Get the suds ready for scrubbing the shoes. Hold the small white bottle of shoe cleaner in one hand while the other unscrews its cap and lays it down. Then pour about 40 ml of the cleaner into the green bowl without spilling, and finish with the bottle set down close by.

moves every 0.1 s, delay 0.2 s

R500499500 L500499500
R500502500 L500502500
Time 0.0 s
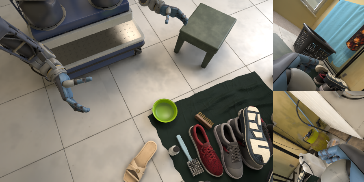C567 R457638307599495484487537408081t513490603i518589604m503590605r489590602e404554332 L546671418518496402402492482080t513510603i518411604m503411605r489410602e538601481

R500508501e500510499 L499509500e500510500
R499515501e500516501 L499515500e500516500
R499516500e500517503 L500516501e500517500
R500510500e500511502 L500510501e500511500
hold
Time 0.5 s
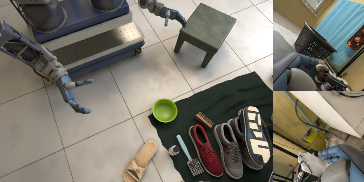C567 R457644307599495484487537408081t513490603i518589604m503590605r489590602e404559331 L546677418518496402402492482080t513510603i518411604m503411605r489410602e538607481

hold
hold
L500500500
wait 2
Li499500500m500510501r500506501
Li497500500m500536490r500528499
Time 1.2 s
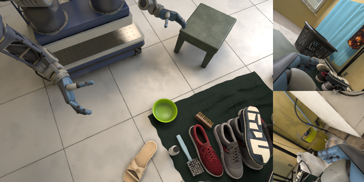C567 R457645307599495484487537408081t513490603i518589604m503590605r489590602e404560332 L546678418518496402402492483080t513510603i518411604m503411605r489410602e538608481

Li496500500m501549470r501552479
Li496500500m502538462r502548457
Lm502518470r500528459
Lm501505486r501506474
Lm500502494r501501492
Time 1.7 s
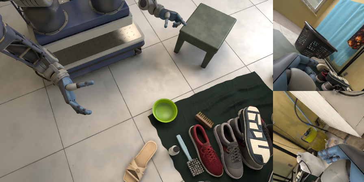C567 R457645307599495484487537408081t513490603i518589604m503590605r489590602e404560332 L546678418518496402402492483061t513510603i513412604m505461574r490465573e538608481

Lm500500496r501499496
L500500496t500490501i500511501m500500497
L501502487502502499500t500488501i500512501r500499498
L503504474504503499500t500486501i500513501
L505507460506504499500t500496500i500502500
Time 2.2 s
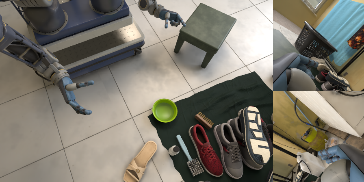C567 R457645307599495484487537408081t513490603i518589604m503590605r489590602e404560332 L546678416517497402402493483052t513506604i513419606m505463563r492466556e538608481

L506509448508506499500t501481499i501518499m500500498r500500498
L507511441509507499500t500494500i500504500m500500499r500500499
L507511438509507498500t501476497i501521497m500500498r500500498
L507511437510507498500t499505500i499493500m500500501r500500501
L507511436510507498500
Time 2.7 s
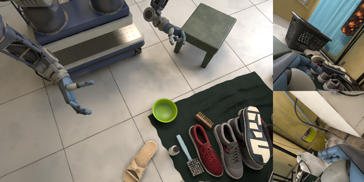C567 R457645307599495484487537408081t513490603i518589604m503590605r489590602e404560332 L549684391507509401400496492026t513488605i513434606m505463561r492466554e546611466

L507511436510507499500
L507512436510507499500
L507511437510507498500
L507511437509507498500
L507511436510507498500
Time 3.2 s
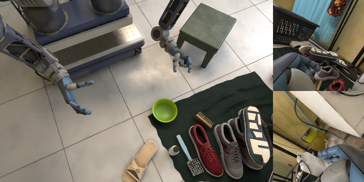C567 R457645307599495484487537408081t513490603i518589604m503590605r489590602e404560332 L552691357495527404400500505034t512492605i512428606m505463562r492466555e553611438

L507512436510506498500
L506513438510506498500
L504515442509507499500
L502516447509506499500
L499518452508505499500
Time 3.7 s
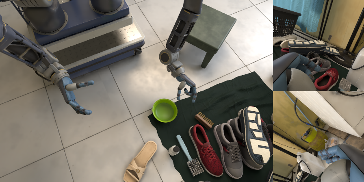C567 R457645307599495484487537408081t513490603i518589604m503590605r489590602e404560332 L554699323484544411402501518034t512493605i512428606m505463562r492466555e551611410

L495523458508505498500
L494524466507505498500
L495518476505504499500
L497511486
L498505494
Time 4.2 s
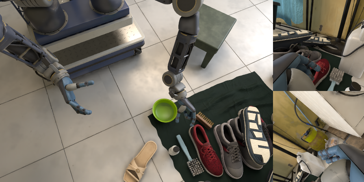C567 R457645307599495484487537408081t513490603i518589604m503590605r489590602e404560332 L552711301477556420404500528034t512493605i512428606m505463562r492466555e543617390

hold
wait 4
L500498501
hold
L500498500
hold
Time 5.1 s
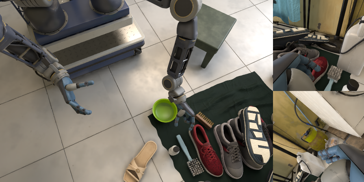C567 R457645307599495484487537408081t513490603i518589604m503590605r489590602e404560332 L552713298476557421404500529034t512493605i512428606m505463562r492466555e542620387

hold
L498502493t500496500i500503500
L496506485i500504500
L492511476
L491515471501500500500t501495500i501503500
L490516468t501500500i500501500
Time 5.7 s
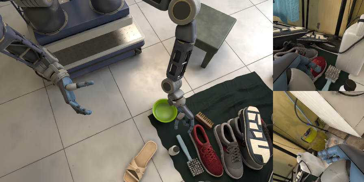C567 R457645307599495484487537408081t513490603i518589604m503590605r489590602e404560332 L551715294476557421404500529030t512490605i512431606m505463562r492466555e540621384

L491514469t501495499i501506499m500500499r500500499
L492513475t500498500i500504500m500500501r500501500
L494511481t500494499i501507499m500500499r500500499
L496509485t500501500i499500500m500500501r500500501
L497508488t499500500
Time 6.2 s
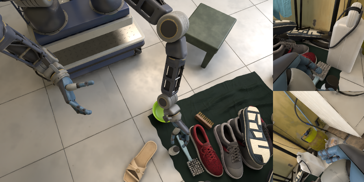C567 R457645307599495484487537408081t513490603i518589604m503590605r489590602e404560332 L546723279476557422404500529022t513485604i513437605m505463562r492466555e531632373

L498505493i499498500
Li500499500
hold
Lt500495500i500504500
hold
Li500504500
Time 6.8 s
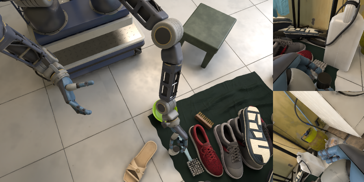C567 R457645307599495484487537408081t513490603i518589604m503590605r489590602e404560332 L545726275476557422404500529022t512485604i513437605m505463563r492466556e526638370

Lt500496500i500504500
Li500504500
Lt500497500i500504500
Lt500501500i500504500
Lt501495499i501505499m500500499r500500499
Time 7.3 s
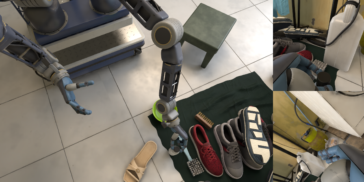C567 R457645307599495484487537408081t513490603i518589604m503590605r489590602e404560332 L545726275476557422404500529013t512479604i513442605m505463563r492466556e526638370

Lt501487497i502511497m500500497r500500497
Lt502481494i503516494
Lm500500497
Lt502482494i502517494m500500497r500500498
Lt502483495r500500498
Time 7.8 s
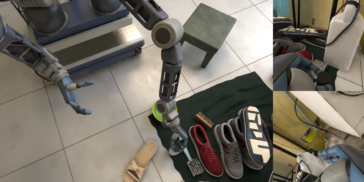C567 R457645307599495484487537408081t513490603i518589604m503590605r489590602e404560332 L545726275476557422404500529011t513477604i514444605m505463560r492466553e526638370

Lm500500497r500500498
Lr500500498
Rt500505501i500495501m500494500r500494500 L500497500
Rt500507502i500493502m500499500 L499491502500502500500t502482495m500500498r500500498
Rt500522504i500488503m500492501r500493500 L497484504500505500500
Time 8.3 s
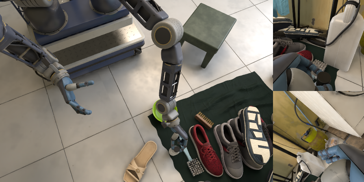C567 R457645307599495484487537408081t513491604i518588605m503588605r489589602e404560332 L545726275476557422404500529011t513477604i513444605m505463556r492466550e527638370

Rt500506500i500495500m500495500r500495500 L496474506499508500500
Rt500501499i500498499m500496500r500495500 L494466509499511500500m500499498r500499498
Rm500496500r500497500 L492466514500515500500
R500500500t500499500i500501500m500498500 L487471519500519500500
R502505500498497501500t501521500i500489501m500492500 L485478523500521500500
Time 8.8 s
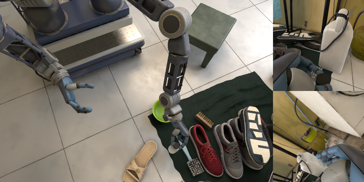C567 R457645307599495484487537408066t513501605i518579606m503582606r490580602e404560332 L542714278466557425409500542011t512477604i513444605m505463554r492466548e532628374

R506511499497493501500t500499500i499500500m500501500 L483484524500521500500r500499499
R510518498495490502500t500510500i500494500m500497500 L483489523500521500500
R512523497494487503500t500490499i500505499m500502500 L484492522499520500500e515509533
R515528496492484504500 L484494523499520500500e508498518
R517532496491482504500t500492499 L482495525500521500500e501485501
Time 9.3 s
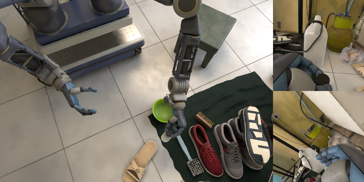C567 R460651307600497495496532405055t513508606i517574606m503578606r490579602e405566328 L533705290441557443431500572011t512477604i513444605m505462553r492464547e544622391

R518534496491482505500 L481495526500522500500e497477491
R519534496491482505500 L480495526500522500500e494479485
R519534496491481505500 L479495526501522500500e493482484
R519533496491481505500 L480494525501522500500e493483487
R519533496491481505500 L481494525500522500500
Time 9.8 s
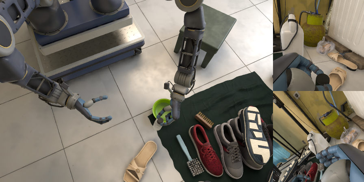C567 R470669306596507528526518405065t513501605i518578605m503578606r490579602e410582320 L523703305424558469462501593011t512477604i513444605m505462553r492464546e545616393

R520534497491481504500 L480496525500522501500
R520533499491481504500 L480495525500522500500
R520532502491482505500e525530500 L480494525500522500500
R519531505490482505500e526529502 L480494524500521500500
R519530508490481505500 L481495523500520500500
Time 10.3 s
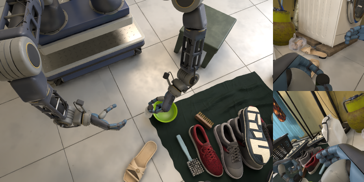C567 R480687305579521557557506418065t513501605i518578605m503578606r490579602e420598316 L513701319418558501502500600011t512477604i513444605m505462553r492464546e541609386

R518527512491482504500 L483496521500518500500
R517523517492484504500 L486496517500515500500
R512518516493487503500 L490497512500511500500e497500495
R508512512495491502500 L492497509500509500500
R505506506498495502500 L495498506
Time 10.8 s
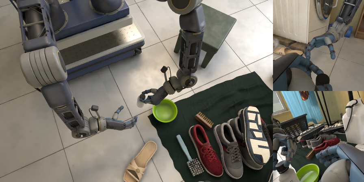C567 R488703312555537574580500440065t513501605i518578605m503578606r490579602e433611318 L504699331423558527533500594011t512477604i513444605m505462553r492464546e537605381

R502501502 L498498502500502500500
hold
hold
hold
hold
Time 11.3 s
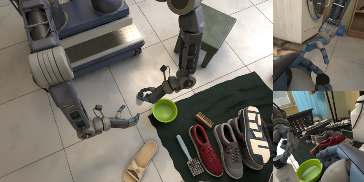C567 R490706314550541577584500446065t513501605i518578605m503578606r490579602e437614319 L502699333425558532539500592011t512477604i513444605m505462553r492464546e537605380

L499499500
R500498501
L499499500
Lt503482494i502516495
R500499500
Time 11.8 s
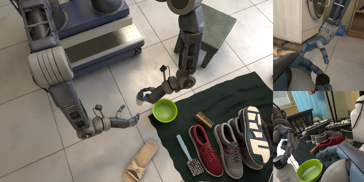C567 R490705314550541577584500445065t513501605i518578605m503578606r490579602e437614319 L502699333425558532539500592011t512477604i513444605m505462553r492464546e537605380

L500499500
hold
hold
R503503507501500499500r500498500
R508508515504500498500t500507500i500496500m500498499
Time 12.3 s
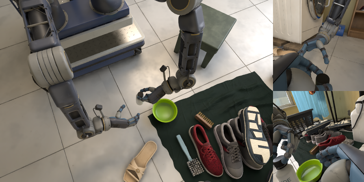C567 R490705314550541577584500445065t513501605i518578605m503578606r490579602e437613319 L502699333425558532539500592011t513477604i512444605m505462553r492464546e537605380

R513513524506500497500t500501500i500499500m500500499
R516515529507500497500t500511500i500494500m500497499
R516514530508500497500t500498500i500501500m500499500
R516510528507500497500i500501500
R516506526506500497500
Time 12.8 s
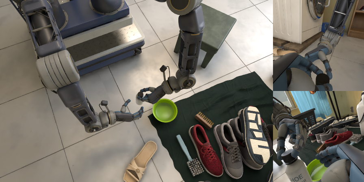C567 R496711325551531580584502446056t513507605i518574605m503577605r490577602e439620320 L502699333425558532539500592011t513477604i512444605m505462553r492464546e537605380

R515504524505500498500
R512502520504501499500
R510500517t500503500i500496500m500495501r500495500
R509500514501500499500
R508500512i500496500m500495500r500495500
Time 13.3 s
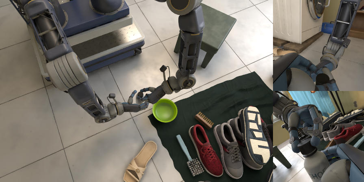C567 R504714337553521582584504445061t513502605i518576606m503576605r490577602e443627323 L502699333425558532539500592011t513477604i512444605m505462553r492464546e537605380

R504500507500500500500t500503500i500497500r500497500
R501499503t500503500
Rt500508500i500496500m500497500 Lt501483495i503518495
Rt500503500i500496500m500495500r500495500
Rt500503500i500495500m500495500
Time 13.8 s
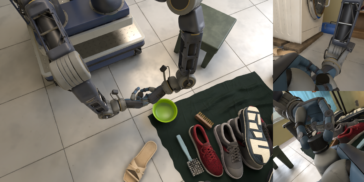C567 R506714342553521582584504445051t513507605i518571605m503571605r490571602e445627324 L502699333425558532539500592011t513477604i512444605m505462553r492464546e537605380

Rt500503500i500495500m500495500r500495500
Ri500495500m500495500r500495500
Rt500504500i500495500m500495500r500495500
Rt500504500i500495500m500495500r500495500
Rt500504500i500494500m500495500r500495500
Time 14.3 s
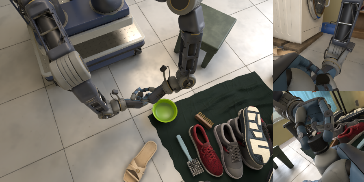C567 R506714342553521582584504445038t513513605i517564606m504563605r490564602e445627324 L502699333425558532539500592011t513477604i513444605m505462553r492464546e537605380

Rt500505500i500494500m500495500r500495500
Rt500505500i500494500m500495500r500495500
Rt500506500i500494500m500495500r500495500
Rt500506500i500494500m500495500r500495500
Rt500506500i500499500m500495500r500495500
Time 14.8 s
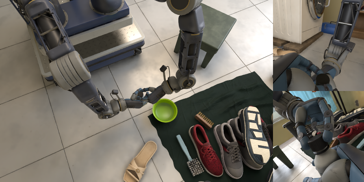C567 R506714341553521582584504445023t513519605i517555606m504555605r490557602e445627324 L502699333425558532539500592011t513477604i513444605m505462553r492464546e537605380

Rt500500499m500495500r500495500
Rm500495500r500495500
Rm500495500r500495500
Rm500495500r500495500
Rm500495500r500495500
